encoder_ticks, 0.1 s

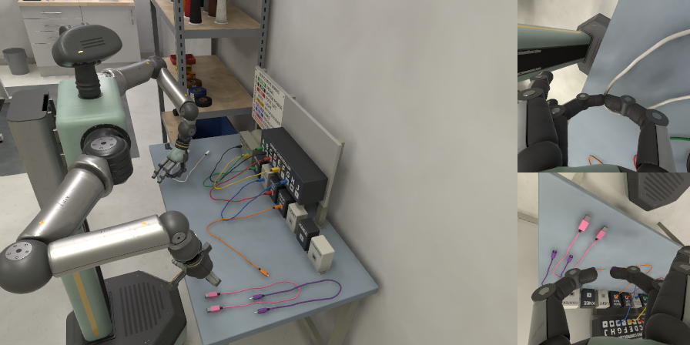R joints 93 125 -95 135 -70 9 -19, 272 -451 153, 28 26 -92, -52 85 8, 16, tips 0 -18 129, 23 101 131, 0 16 130, -23 102 129. L joints 89 50 -115 124 -66 9 2, 301 189 45, -37 -17 -91, 85 33 -41, 0, tips 0 10 129, 23 -78 145, 0 -5 132, -23 -79 145. Torso joints 744. Base. Camera 99 -1102 1020, 36 73 -59, 92 -39 8
3109,3466,966,3584,1247,2148,1832,16,0,-18,129,23,101,131,0,16,130,-23,102,129,3056,2619,745,3457,1293,2153,2076,0,0,10,129,23,-78,145,0,-5,132,-23,-79,145,744,0,0,2048

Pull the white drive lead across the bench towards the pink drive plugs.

3109,3466,966,3584,1247,2148,1832,16,0,-18,129,23,103,128,0,16,130,-23,103,129,3032,2593,771,3466,1320,2134,2170,0,0,2,124,23,-78,145,0,7,123,-23,-79,145,744,0,0,2048
